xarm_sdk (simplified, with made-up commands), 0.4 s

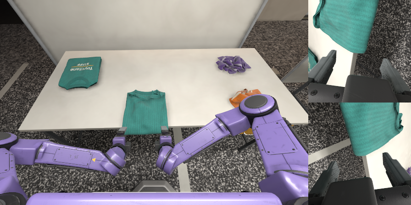R 378 -50 857, 69 1 -72, 72 1 69, 93. L 373 152 856, 69 2 -72, -72 -1 -69, 94. Base. Head 0 54. Camera 123 0 1522, 58 0 -81, 0 -100 0
right.set_servo_cartesian([377.7, -49.6, 857.0, 136.1, 0.2, 90.9])
right.set_gripper_position(841)
left.set_servo_cartesian([373.0, 151.8, 856.2, -136.1, 0.2, -88.8])
left.set_gripper_position(850)
base.move(0.0, 0.0, 0.0)
head.move(-0.1, 54.4)

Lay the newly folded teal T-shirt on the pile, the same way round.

right.set_servo_cartesian([374.3, -48.7, 824.9, 115.6, -0.1, 90.7])
right.set_gripper_position(770)
left.set_servo_cartesian([369.5, 150.0, 829.1, -120.0, 0.3, -89.1])
left.set_gripper_position(777)
head.move(-0.2, 54.4)
